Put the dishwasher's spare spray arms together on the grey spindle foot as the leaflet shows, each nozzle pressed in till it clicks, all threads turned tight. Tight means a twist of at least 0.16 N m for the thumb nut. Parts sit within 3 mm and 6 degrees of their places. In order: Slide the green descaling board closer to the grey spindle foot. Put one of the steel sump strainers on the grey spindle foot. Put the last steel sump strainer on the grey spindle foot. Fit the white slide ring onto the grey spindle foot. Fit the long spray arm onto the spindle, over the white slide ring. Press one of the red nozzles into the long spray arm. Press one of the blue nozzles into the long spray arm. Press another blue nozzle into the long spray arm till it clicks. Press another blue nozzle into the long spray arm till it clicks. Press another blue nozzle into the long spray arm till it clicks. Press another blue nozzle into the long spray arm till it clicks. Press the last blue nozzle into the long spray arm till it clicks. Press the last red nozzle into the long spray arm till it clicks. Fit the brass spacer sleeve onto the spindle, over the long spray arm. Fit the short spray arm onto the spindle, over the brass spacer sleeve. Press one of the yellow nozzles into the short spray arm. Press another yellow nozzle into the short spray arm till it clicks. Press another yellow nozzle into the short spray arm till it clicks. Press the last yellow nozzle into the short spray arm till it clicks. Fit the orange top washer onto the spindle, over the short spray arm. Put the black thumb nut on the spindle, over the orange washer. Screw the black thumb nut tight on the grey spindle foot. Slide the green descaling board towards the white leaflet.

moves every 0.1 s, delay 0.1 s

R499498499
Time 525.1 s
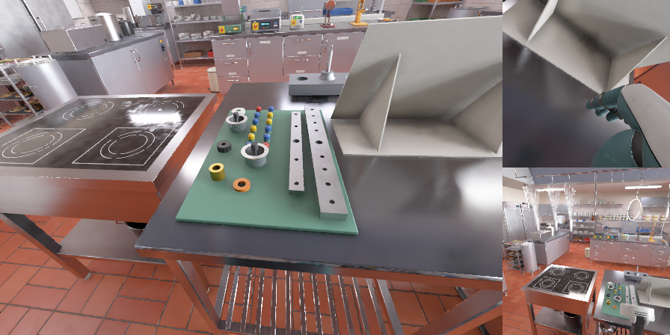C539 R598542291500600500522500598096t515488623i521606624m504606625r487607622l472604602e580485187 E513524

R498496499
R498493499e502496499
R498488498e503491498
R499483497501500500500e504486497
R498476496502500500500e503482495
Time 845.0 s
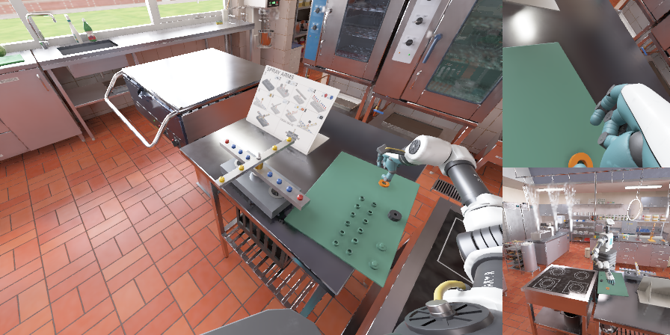C544 R621642385500600500518500598029t516517607i516578608m506544574r490540566l479539559e602587284 E483544

R509511495
hold
R498498499500500499500
hold
hold
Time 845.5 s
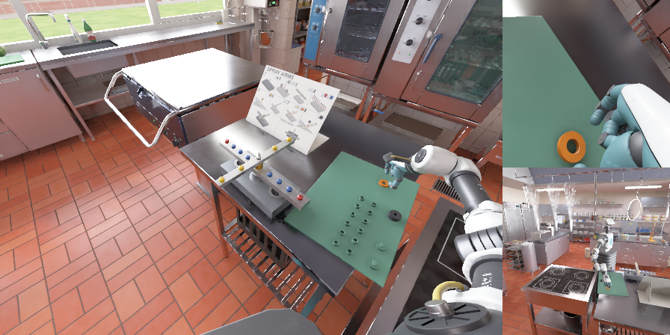C544 R627647383500600500524500597029t516517607i516577608m506544574r490540566l479539559e602588284 E483544

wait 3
R498498499
hold
R498498500
hold
hold
R499499498
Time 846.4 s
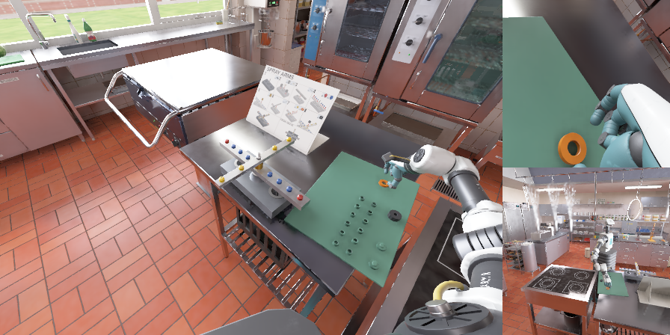C544 R627648383500600500524500597029t516517607i516577608m506544574r490540566l479539559e601588284 E483544

R499506499
R499514500
R498518500
R498515499
R499508499
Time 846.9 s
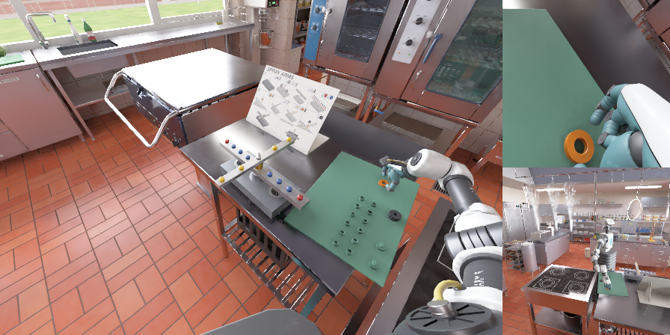C544 R627653384500600500524500597029t516517607i516578608m506544574r490540566l479539559e599590286 E483544

hold
hold
Rt500505500i500495500
hold
hold
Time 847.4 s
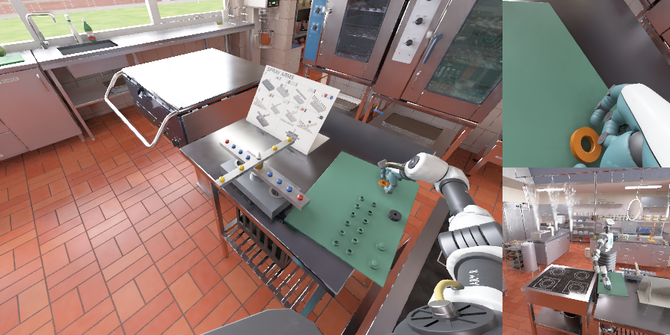C544 R627655384500600500524500597028t516517607i516577607m506544574r490540566l479539559e598591287 E483544

Rt501503500i501495501
hold
Ri501495501
Rt500501500i500495500
Rt500498499i500499499
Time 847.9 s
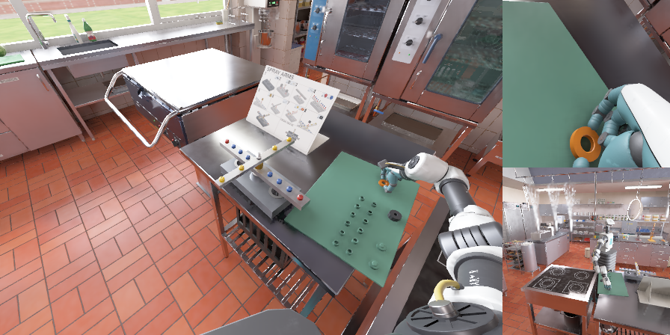C544 R627655384500600500524500597019t517522607i517568608m506544574r490540566l479539559e598591287 E483544

Rt500501499i500498499m500500498r500500498l500500498
Rt500502499m500500497r500500497
R498497498t500504499i500496499m500500497l501500497
R498494498m500500497r500500497
R499491499t500503499i501495499m500500497r500500497l501501498
R499489499m500500497l500500498
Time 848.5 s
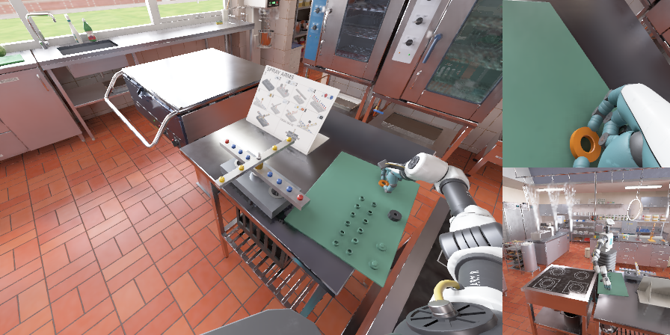C544 R627655384500600500524500597017t517523606i517568607m506544570r490540562l479539556e598591286 E483544

R498489499m500500497r500500497l500500498
R498487499
R499486499m500500497r500501498l500501498
hold
R498496498
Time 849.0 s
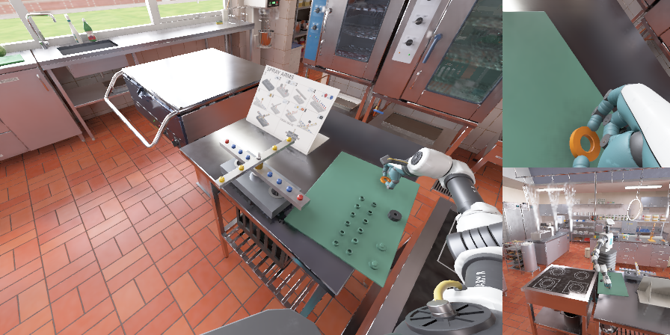C544 R627650384500600500524500597017t517524606i517569608m506544566r490540559l479540554e600589285 E483544

Rm500501499r499501499l500501499
hold
R499497499
R492493499500498500500
R479486499500494500500
R465480499501489500500
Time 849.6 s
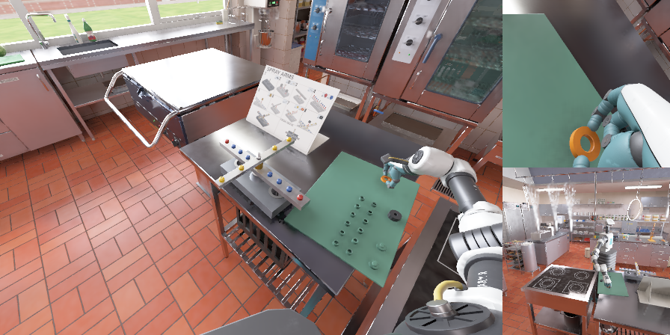C544 R625648384500600500522500598017t517524606i517569608m506545564r490542558l478542552e601589284 E483544

R455478499500485500500
R448478500500484500500
R445478501500484500500
R445478501500484500500
R445479501500484501500
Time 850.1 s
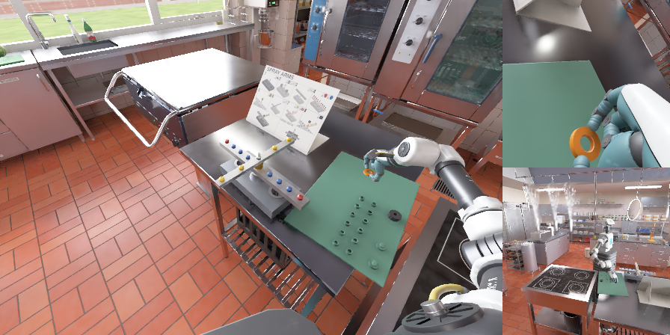C544 R604639384501600501499499600017t517524606i517569608m506545564r490542558l478542552e603588281 E483544

R446480500500486501500
R445480500500487501500
R445480500500487500500
R445480500500487500500
R445481500500488500500
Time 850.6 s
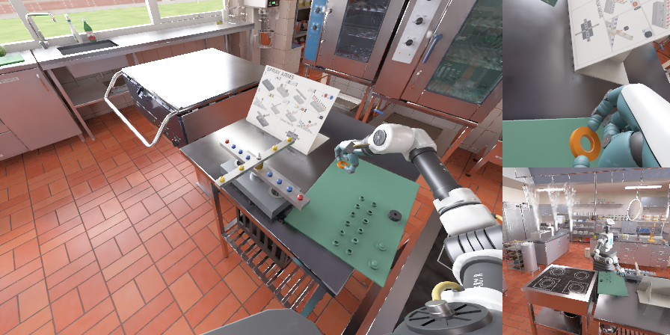C544 R574629385500600501472499596017t517524606i517569608m506545564r490542558l478542552e597593287 E483544

R445481501499489500500
R444482501499490501500
R444482500500490501500
R444482500500491500500
R446483500500491500500
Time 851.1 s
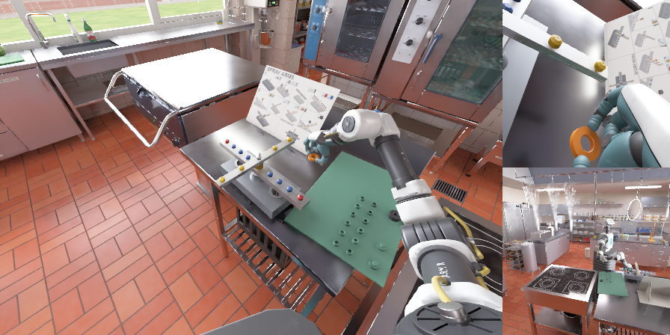C544 R549621385499600500456499590017t517524606i517569608m506545564r490542558l478542552e585599295 E483544

R445483500500492500500
R445484500500493500500t499501500i501494498
R443485500500494500500
R444488499501494500500
R450493499501495500500
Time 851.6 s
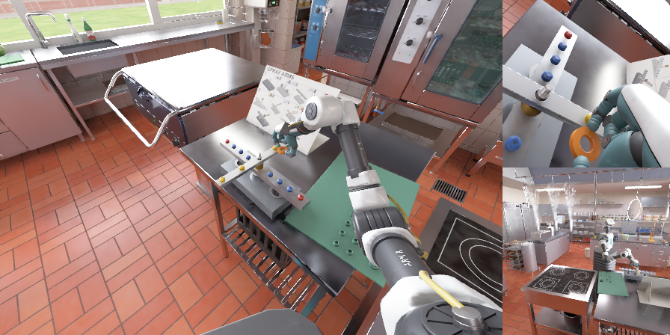C544 R518613386500600500443500582018t517524607i517568608m506545564r490542558l478542552e558604307 E483544

R462500499
R477504499500499501500
R490502499
hold
hold
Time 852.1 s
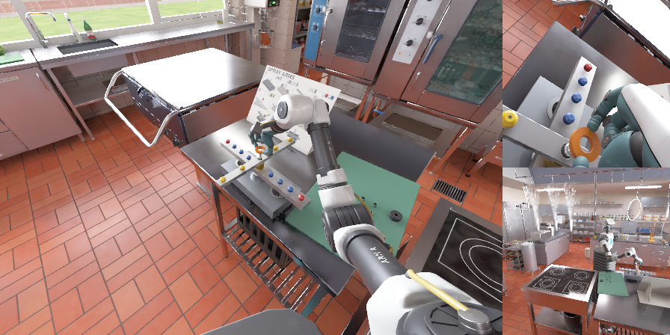C544 R504614386499600500440499580018t517523607i518568608m506545564r490542558l478542552e550606308 E483544

hold
hold
hold
R498503498501500499500
R498509497502500498500
R499513497
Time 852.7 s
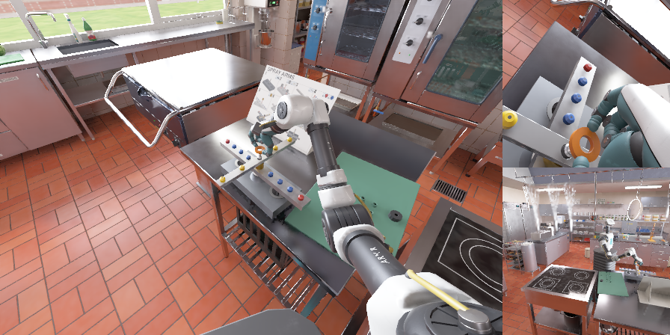C544 R504615386500600501440499580018t517523607i518568608m506545564r490542558l478542552e550607307 E483544

R499513498
R499512499
R499510499
R500505499
hold
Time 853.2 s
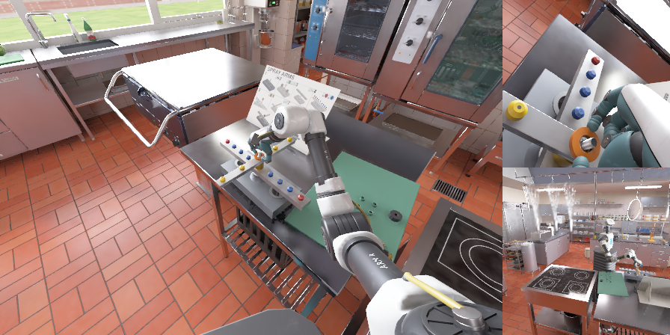C544 R504622386501600502440499580018t517523607i518568608m506545564r490542558l478542552e550610305 E483544

hold
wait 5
Rt499501499i500497499
R500497498t500500499i500499500
Rt500498500i500502500
Rt500495500i500504500
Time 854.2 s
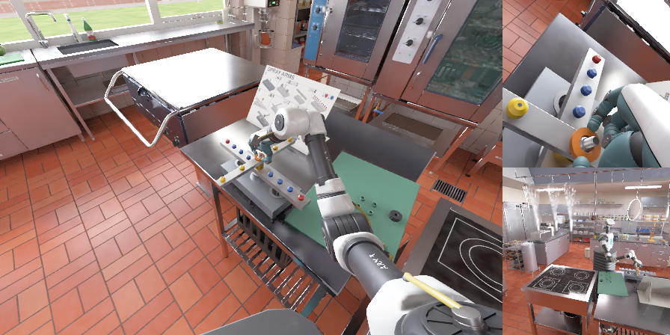C544 R504622386501600502440499580018t517523607i517568608m506545564r490542558l478542552e550610305 E483544

Rt499493501i500507499m500499502r500500502l500500502
R499496499t499496500i499506500m500499505r500499504l500498503
R499486499m500500506l500499503
R499474499t500501499i499501500m500500506r500500504l501498504
R499467498m500500505r500501503
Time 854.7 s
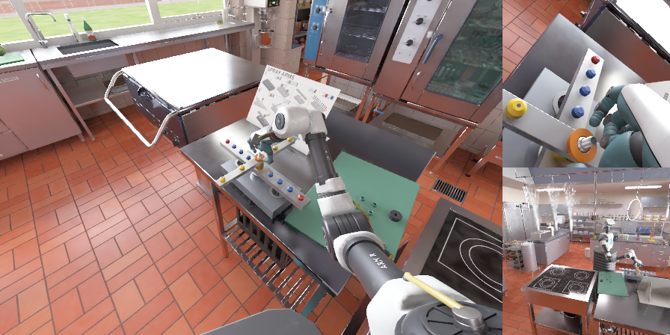C544 R504620386501600502440499580027t516517607i517576608m506544569r490541561l478540555e550609305 E483544

R499469498r500500502l501499503
R499481498r500500502
Rm500500501l500500502
R499498499l500500501
Rr500499501
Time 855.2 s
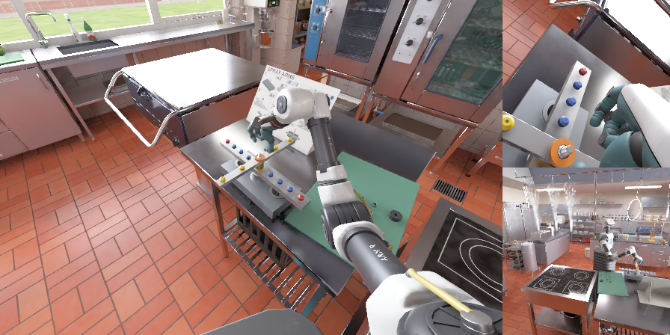C544 R504609386501600502440499580027t516518606i516576608m506544574r490541565l478539560e549604309 E483544

hold
Rt500500501i500501502m500500501
Rt501496508i500507510m499501511
Rt502487515i501518516m498513533
Rt499476515i505525513m499543547
Rt499475509i506518507m501557538
Rt499484502i506508501m502548517
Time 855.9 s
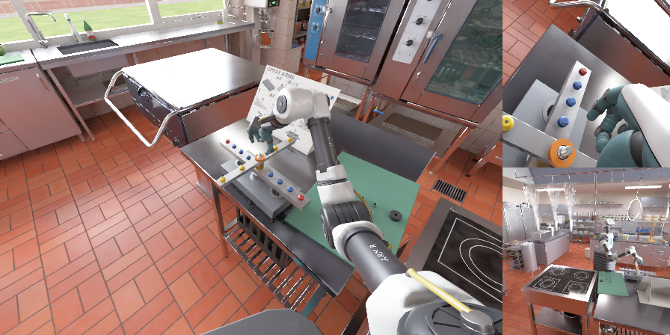C544 R504609386501600502440499580068t517500623i519599624m504568618r490540566l478539560e549604309 E483544

Rt499494500i504504500m502523502
Rt499497499m500510499
hold
Rm500503500
R500498498t499506501i500496501m500496500
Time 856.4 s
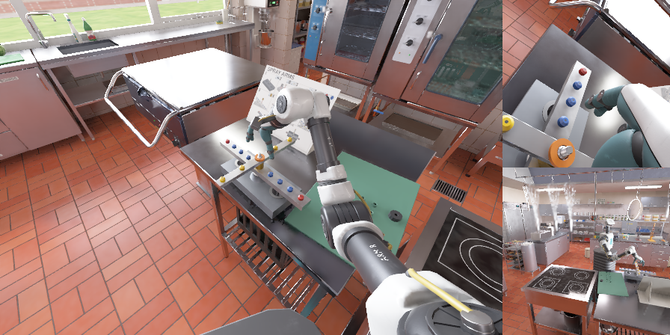C544 R504609386501600502440499580096t516488623i524606624m506606625r490540566l478539560e549604309 E483544

R508492496500498500500t499517501i500485501m500487500
R519485493500496500500t500517501i500485501
R535487489501492500500t500513500i500489500m500488500
R547497485500489500500t500513500i500489500m500488500
R554507482499488500500t500508500i500488500m500488500
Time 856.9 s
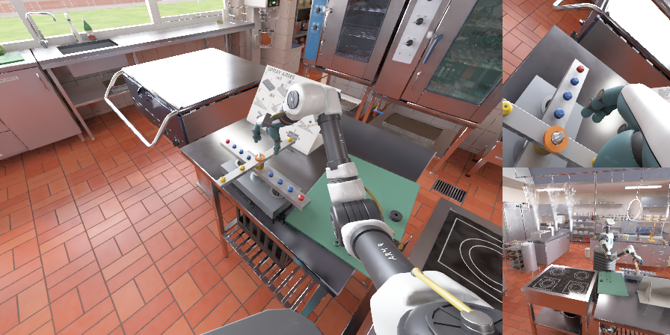C544 R514605383501600503434498575069t515506624i524590625m506591625r490540566l478539560e563602307 E483544

R554511482499487500500t500505500i500499500m500496500
R552513482500487500500t500508500i500501500m500499500r500500499l501500499
R551514482500488500500t500499500i500499500m500499500r500500501l501500500
R551515482499488500500t500502500i500494500m500497500r500500499l500500499
R551515482499488500500t500499500i500498500m500498500r500500501l500500501
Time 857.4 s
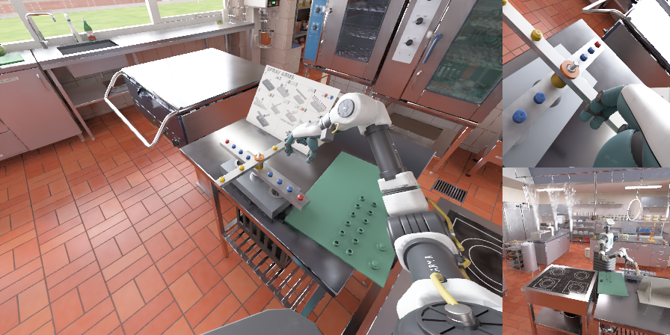C544 R539611375500600503420498560052t515516624i524584626m506584625r490540565l479539559e583598297 E483544

R552516482499489500500t500502500
R551516482500489500500t500507500i500498500m500497500r500500499l500500499
R552516481500489500500t500500501i500499500m500499500r501500500l501500500
R551515481499489500500t500504500i500496500m500497500r500500499l500500499
R550515481499490499500t500496500i500499500r500500501l500500501
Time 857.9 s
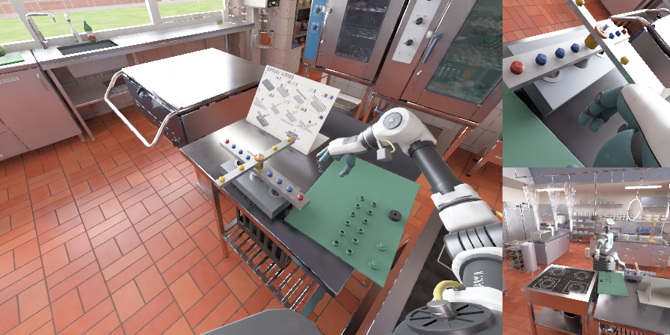C544 R566620367499600502410498543045t515519624i524579626m506580625r490540565l479539559e601589284 E483544

R550516480499491499500
R550516480500491499500
R550516480500491500500
R550516480499493500500
R550517479499494499500
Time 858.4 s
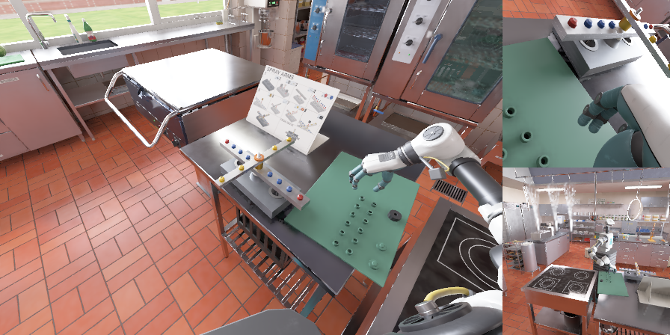C544 R592629357499600502404499527048t515515624i524578626m506578625r490540566l478539560e608581277 E483544

R549519479
R546520480
R535519484499503499500
R520515489499507499500
R508510494499507499500
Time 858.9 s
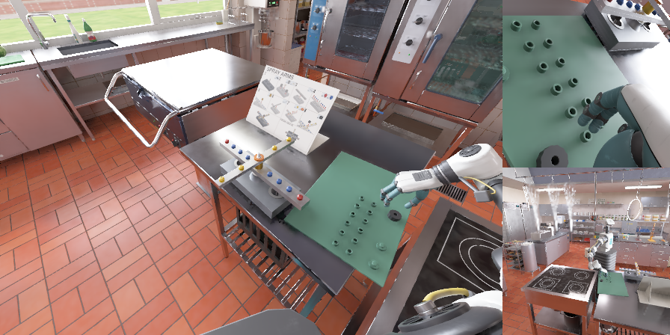C544 R617640348499600501403499525048t515515624i524578626m506578625r490540566l478539560e608582276 E483544

hold
hold
hold
hold
hold
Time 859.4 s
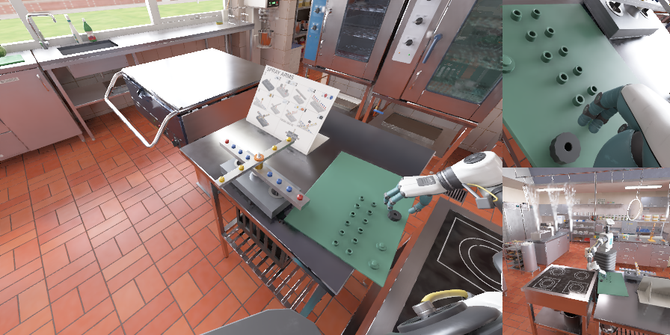C544 R619642347500600500404500529048t515515624i524578626m506578625r490540566l478539560e609582276 E483544

hold
R497498498
hold
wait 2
R496505497501497500500
R495513496501494500500
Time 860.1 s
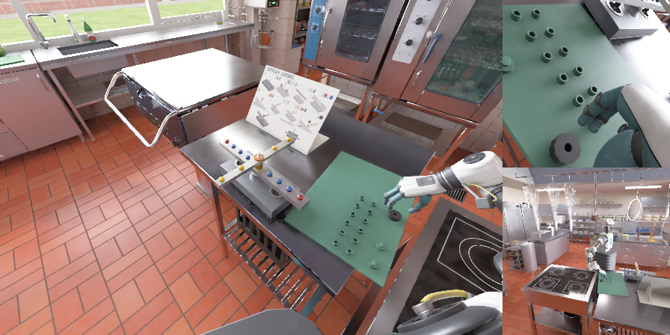C544 R618642347500600500404500529048t515515624i524578626m506578625r490540566l478539560e609582275 E483544

R495518496
R497515497t500505500i500494500m500495500
R498510498
Rt500505500i500494500m500495500
Rt500504500i500494500m500495500
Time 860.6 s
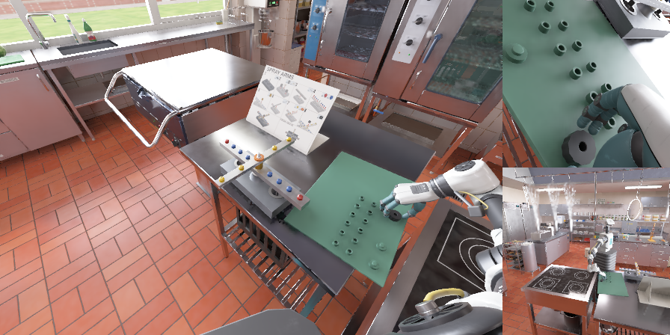C544 R618650346500600501403500524041t515518624i524574626m506575625r490540566l478539560e606586277 E483544

Rt500504500i500494500m500495500
Rt500504500i500494500m500495500
Rt500499500i500499500m500495500
Rm500495500
Rt501509498i499494498m500498499r500500499l501500499
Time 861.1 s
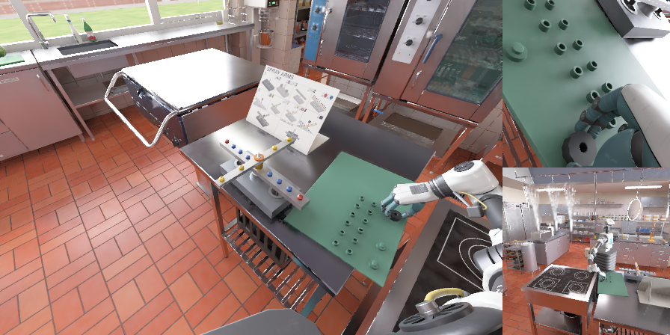C544 R618650346500600501403500524033t515520625i524568626m506568625r490540566l478539560e606587278 E483544

R499492498t501519496i499490498m500496498r500500497l501500497
R498486498t501516497i499493498m500498498
R498483498t501515497i499492498m500495498r500500497l501500497
R498484498t501515497i498491498m500493498r500500497l501500497
R498488499t501516497m500493498
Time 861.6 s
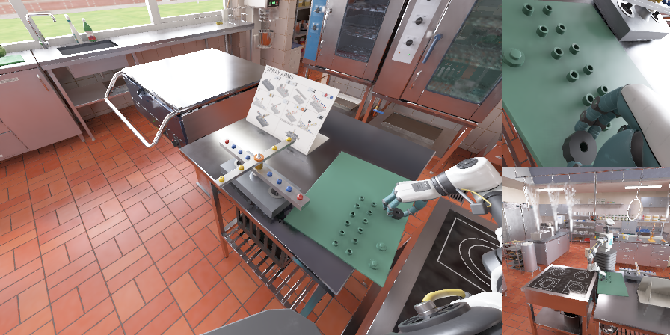C544 R618646346500600501403500524029t515523624i524567626m506568625r490540563l479539557e607584276 E483544

Rt501516496i499490497r500500497l500500498
Rt501517496i499490497r500500497l500500498
Rl500500498
Rt502518495m500493497r500501498l500501498
R493493501500499500500r500501498
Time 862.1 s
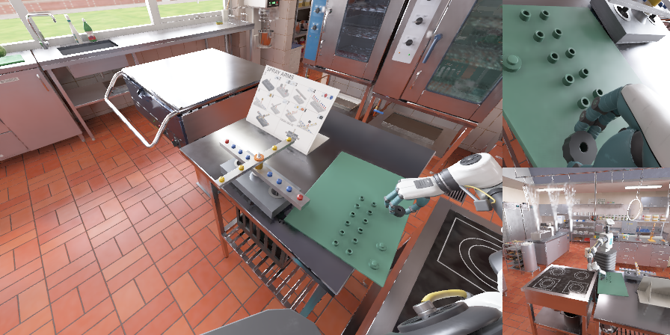C544 R618644346500600501403500524029t515523624i524567625m506568625r490540558l479539553e608583276 E483544

R484484508500498500500t502519495i498490497m500492497
R472477516500497500500r499501499l500501499
R461477523500495500500i498489497
R454479527500494500500t502520495r500501499l500501499
R451480529500494500500r500502499l500501499
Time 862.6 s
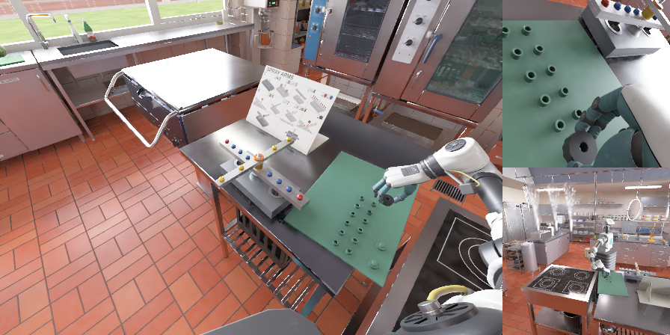C544 R606636354500600501402500519029t515523624i524567625m506568625r490541557l478541551e606583279 E483544

R451481528500494500500t502521495
R450482527500494500500i498488497m500491497
R450483526500493500500t502521494
R450483525500493500500
R450484523500493500500
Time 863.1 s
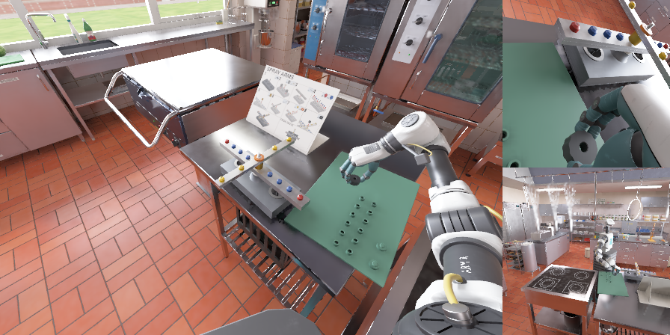C544 R581628368500600500400500507029t515523624i524567626m506568625r490543556l478542551e593589294 E483544

R448483523501493500500
R448483522501492500500
R448483520500492500500
R447483518500491500500
R447483517500491500500
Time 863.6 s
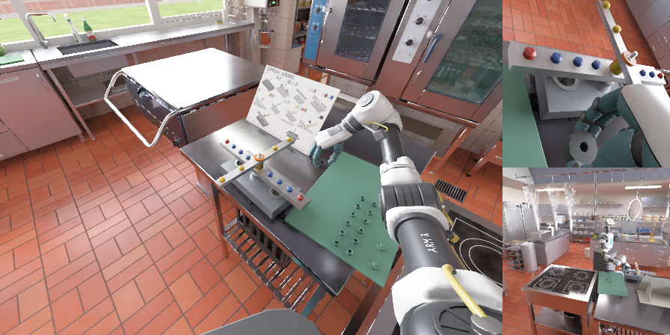C544 R552619381500600500400500492029t515523624i524567626m506568625r490543556l478542551e572587312 E483544

R447483515501491500500
R446483513501490500500
R446483510500490500500
R444482507500489500500
R445484502501488500500
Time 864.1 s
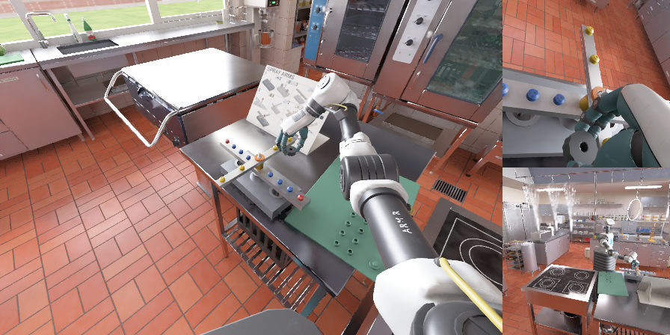C544 R525612388500600500403500474029t515523624i524567626m506568625r490543556l478542551e552576323 E483544

R445485497501488500500
R451491492500488500500
R464499489500491500500
R479504490500494501500
R492503494
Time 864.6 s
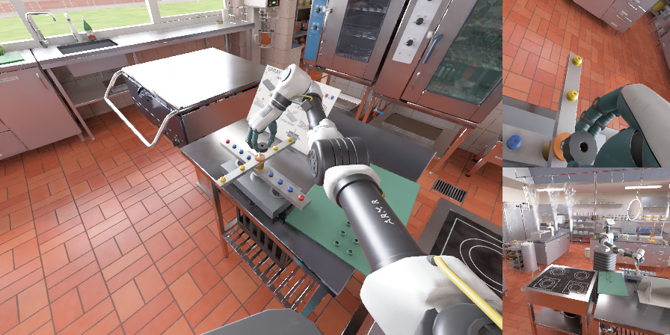C544 R505609386500600500409500458029t515523624i524567626m506568625r490543556l478542551e540571325 E483544

hold
hold
hold
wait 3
R501498497
hold
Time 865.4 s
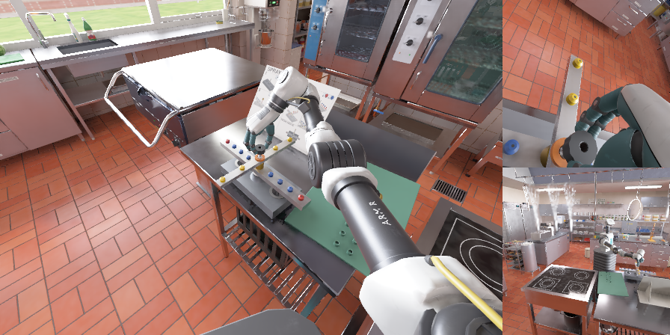C544 R504610386499600500410499457029t515523624i524567626m506568625r490543556l478542551e539573325 E483544

R500499498500500499500
hold
hold
R499500497499500500500
R499503496497500500500
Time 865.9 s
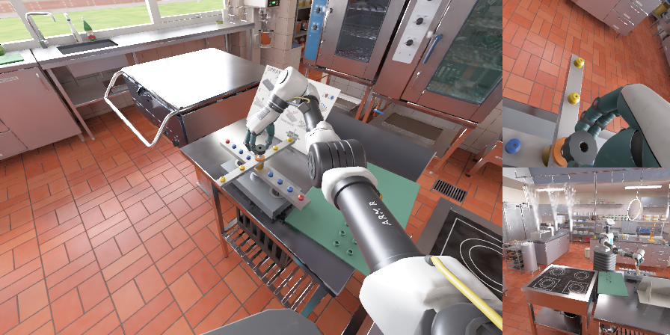C544 R504610386500600500410500457029t515523624i524567626m506568625r490543556l478542551e539572325 E483544

R499505497
R499505498
R499503498
hold
hold
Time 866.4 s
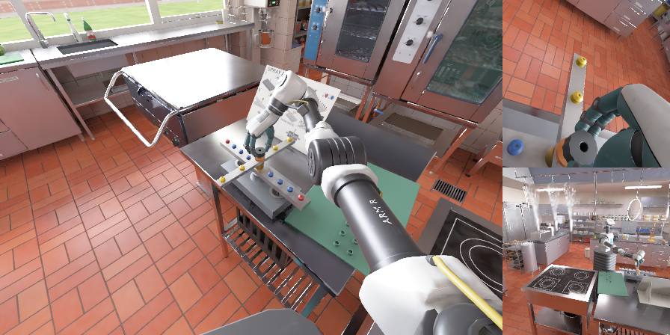C544 R504613385500600497410499457029t515523624i524567626m506568625r490543556l478542551e538571325 E483544

hold
R500500497
R500502497500502500500
R500502498500510500500
R500500498500519500500
R500498498501525500500
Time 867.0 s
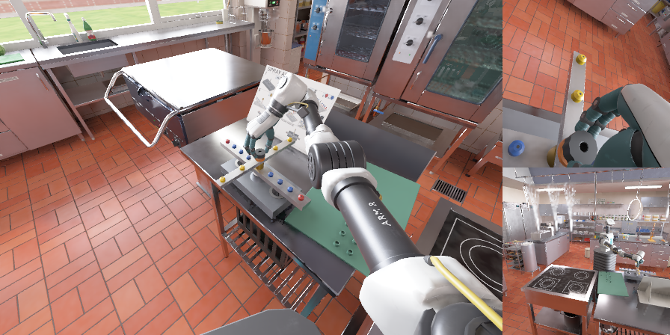C544 R504614385500600497406499465029t515524624i524567626m506568625r490543556l478542551e541579323 E483544

R500498498501530500500
R500498498500538500500
R500498498500545500500
R500498498500548500500
R500498498500548501500
